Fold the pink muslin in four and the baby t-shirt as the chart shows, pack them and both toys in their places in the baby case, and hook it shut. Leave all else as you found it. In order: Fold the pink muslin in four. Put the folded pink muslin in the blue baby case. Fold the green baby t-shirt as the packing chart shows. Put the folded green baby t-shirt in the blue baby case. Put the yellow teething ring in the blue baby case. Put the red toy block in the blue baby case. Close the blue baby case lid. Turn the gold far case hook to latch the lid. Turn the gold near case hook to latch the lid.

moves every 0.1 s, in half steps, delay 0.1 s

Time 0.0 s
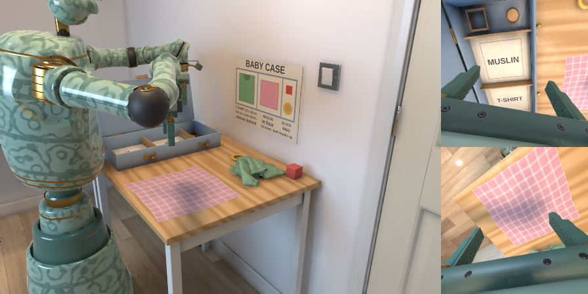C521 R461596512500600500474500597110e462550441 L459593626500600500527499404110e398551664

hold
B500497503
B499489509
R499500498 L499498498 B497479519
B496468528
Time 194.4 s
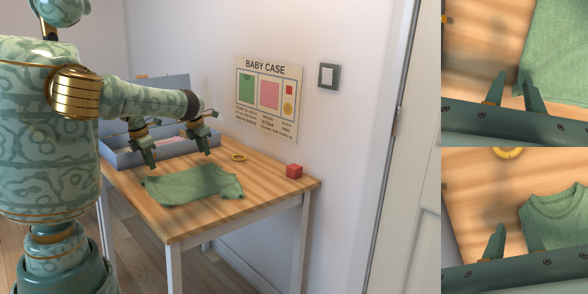C521 R488634576524596517558500418031e475564497 L439633544520597514558500418030e387587596

R520470472 L520470472
R518472472 L518474472
R515480476 L515480477
R511486483 L511486483
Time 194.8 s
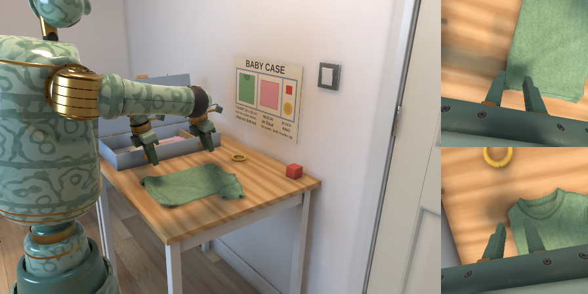C521 R492628570524596517558500418031e483560490 L443627538520597514558500418030e396582593

hold
R501496497
hold
L500498500
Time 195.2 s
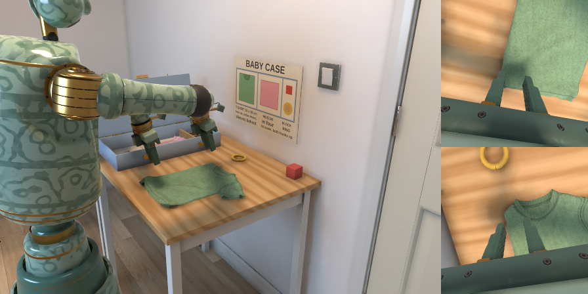C521 R493627569524596517558500418031e484559489 L444626537520597514558500418030e398581592

R499500498 L499498498
R501500496 L501500496
R504502492499500503503 L503502490500500500503
R510504486 L508504480499500503500
R515506477499500503500 L511508473e516512475
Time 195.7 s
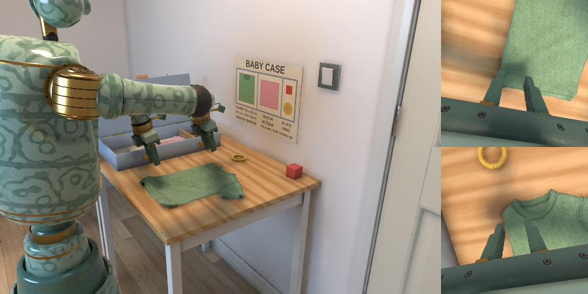C521 R494627568523596516558500418034e485559488 L445626535519597513558500418033e399581591

R520508472497500503500 L513510466499500503500
R523510468496500506500 L515512460
R524512466496500506500 L516514456499500503500
R525512463496500506503 L517516453497500503503
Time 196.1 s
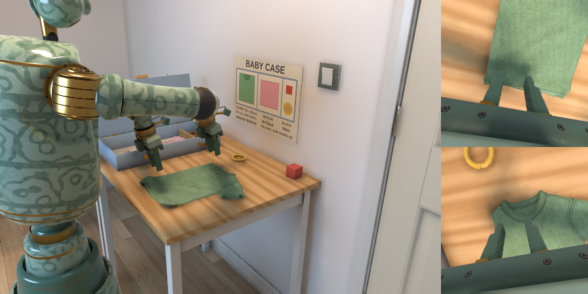C521 R498629562520597514558500418034e487560485 L447629529518598513558500418033e403583586

R526514461496500506500 L517516453497500503500
R524514461496500506500 L518516455
R525516463498500505500 L519516457498500501500e515518459
R524516466497502503500 L517516460496500501500e509520461
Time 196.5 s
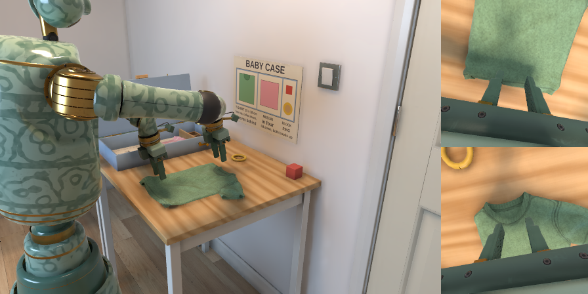C521 R504633553516598511558500418037e491561477 L452633518515598511558500418036e409586575

R520516472497500503500 L514516467
R515514477 L511516473498500501503
R512516481500500500503 L509518478
R512520481 L508520482
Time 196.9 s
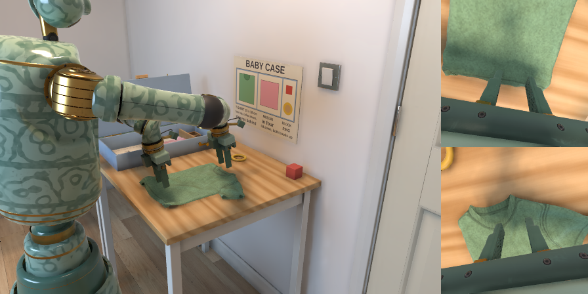C521 R508636548514598510558500418039e493563474 L455636512514599510558500418039e410589569

R511524483 L507522485
R510526486 L508522487
R509524488 L506522487
R507522489 L504520488
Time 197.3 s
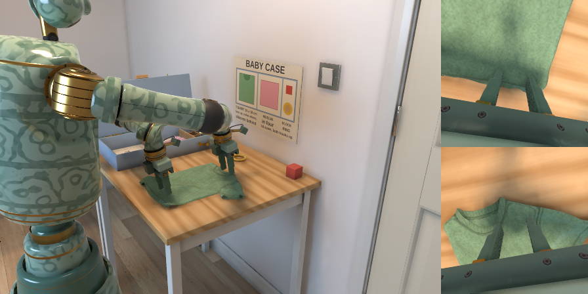C521 R510642545514598510558500418040e493566471 L457641509514599510558500418039e410591565

R505518490 L504516492
R502512495 L502510495
R501506497
L499500498
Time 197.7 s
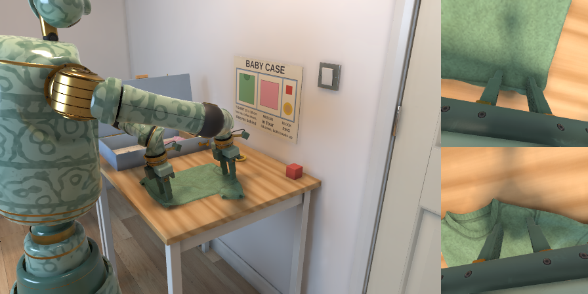C521 R511645544514598510558500418040e493568471 L457644508514599510558500418039e410592563

hold
hold
R498502501 L500502500
R498504501 L500504500
R500508500 L499508498
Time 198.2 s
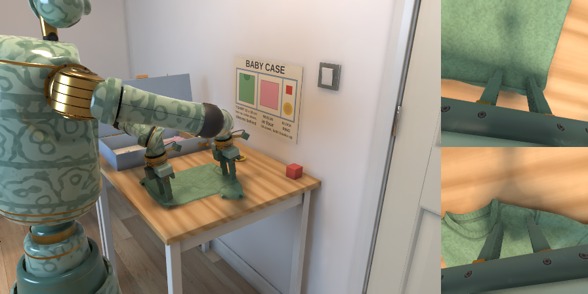C521 R511645544514598510558500418040e492568471 L457644508514598510558500418039e410593563

R500510500 L497508499
R500510500 L498508501
R498508501 L500506500
hold
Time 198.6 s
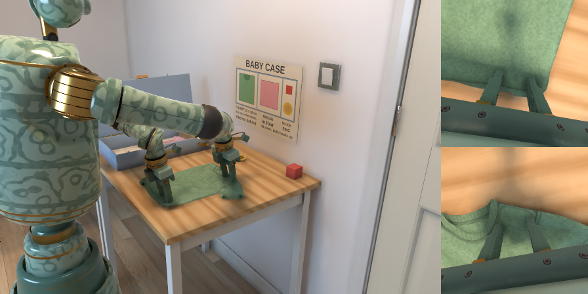C521 R511647544514598510558500418040e492569471 L457646508514599510558500418039e409594563

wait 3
R500500500 L498500501
L498502501
R499502498 L500502500
R499500498
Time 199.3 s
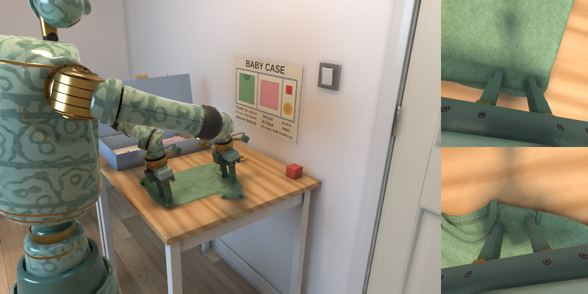C521 R511648544515598510558500418040e492569471 L457647508514598510558500418039e409594563

hold
hold
R500500500 L498500501
R500502500 L498502501
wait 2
